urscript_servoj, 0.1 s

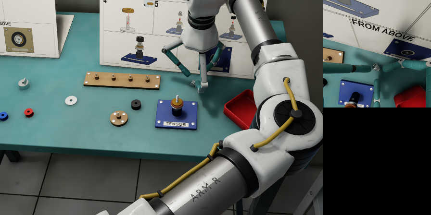R joints 97 61 -87 69 -91 94 -57, 616 -445 889, 0 0 -100, -42 -91 0, 30, tips 0 -21 167, 19 10 167, -19 10 167. Torso joints 266. Base. Camera -38 -342 1622, 62 -1 -78, -4 -100 -1
servoj([1.7007, 1.0684, -1.5121, 1.2115, -1.5949, 1.6416, -0.9982])
rq_move(211)
set_thumb([0.000, -0.021, 0.167])
set_index([0.019, 0.010, 0.167])
set_middle([-0.019, 0.010, 0.167])
set_torso([0.266])
set_base([0.000, 0.000, 0.0000])

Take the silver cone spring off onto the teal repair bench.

servoj([1.7007, 1.0735, -1.5590, 1.2197, -1.5821, 1.5962, -0.9318])
set_thumb([0.000, -0.022, 0.167])
set_middle([-0.019, 0.011, 0.167])
set_torso([0.265])
